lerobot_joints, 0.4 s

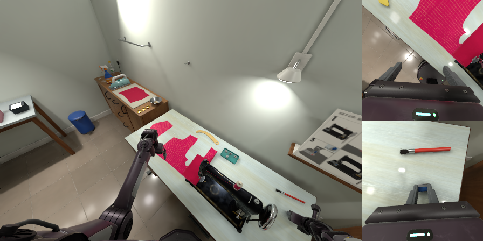R joints 28 62 -109 51 14 0 119, 338 -613 789, 46 -17 -87, -34 -94 0, 23. L joints 14 0 -2 82 4 -96 -2, 524 211 965, 0 0 -100, 0 -100 0, 110. Torso joints 944. Base. Camera 138 6 1661, 73 8 -68, 11 -99 0
{"right_j1.pos": 28.4, "right_j2.pos": 62.2, "right_j3.pos": -108.9, "right_j4.pos": 50.7, "right_j5.pos": 14.2, "right_j6.pos": 0.4, "right_j7.pos": 119.3, "right_grip.pos": 21, "left_j1.pos": 13.7, "left_j2.pos": -0.2, "left_j3.pos": -2.5, "left_j4.pos": 82.1, "left_j5.pos": 4.3, "left_j6.pos": -95.8, "left_j7.pos": -1.9, "left_grip.pos": 100, "t1.pos": 944.4, "forward.pos": 0.0, "left.pos": 0.0, "turn_left.pos": 0.0}

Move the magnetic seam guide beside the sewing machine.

{"right_j1.pos": 30.5, "right_j2.pos": 66.8, "right_j3.pos": -109.0, "right_j4.pos": 57.4, "right_j5.pos": 13.4, "right_j6.pos": -0.8, "right_j7.pos": 116.7, "right_grip.pos": 0, "left_j1.pos": 13.7, "left_j2.pos": -0.2, "left_j3.pos": -2.5, "left_j4.pos": 82.2, "left_j5.pos": 4.3, "left_j6.pos": -95.8, "left_j7.pos": -1.9, "left_grip.pos": 100, "t1.pos": 944.5, "forward.pos": -0.1, "left.pos": -0.1, "turn_left.pos": 0.0}
